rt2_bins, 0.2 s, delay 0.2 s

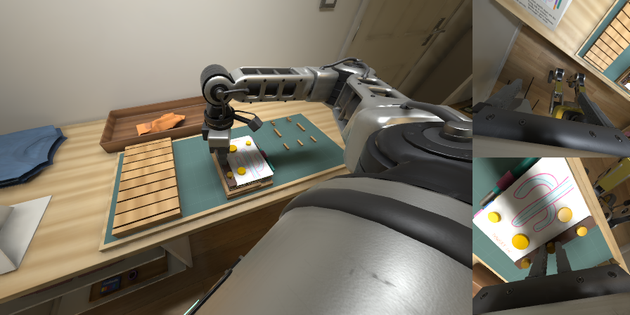R 359 -231 81, 0 0 -100, -74 68 0, 17. L 298 248 364, 0 0 -100, 0 -100 0, 110. Base. Head -41 48. Camera 99 -52 422, 51 -45 -74, -66 -75 0

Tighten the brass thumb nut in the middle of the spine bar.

0 128 128 128 128 128 48 255 128 128 128 128 128 128 0 128 128 128 128 128
